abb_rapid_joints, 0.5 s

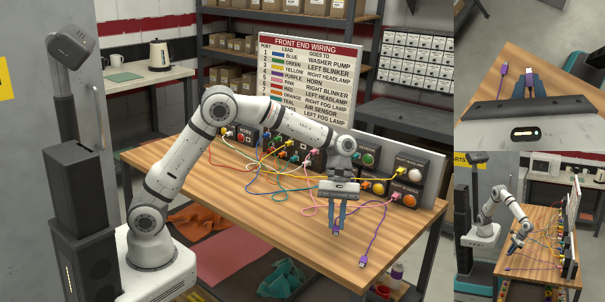R joints 43 28 88 -33 75 115, 377 -455 84, -45 -31 -84, -56 83 -1, 17. Torso joints 362. Base. Camera -522 -926 748, 64 65 -41, 71 -70 0
MoveAbsJ [42.9,27.7,88.1,-33.3,75.2,115.4], vmax, fine, tool0;
g_MoveTo 16.7;
Set_torso [361.7];
Set_base [0.0,0.0,0.0];

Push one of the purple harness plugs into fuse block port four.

MoveAbsJ [35.3,14.7,104.3,-36.6,65.3,106.1], vmax, fine, tool0;
g_MoveTo 0.0;
Set_base [0.1,0.0,0.0];
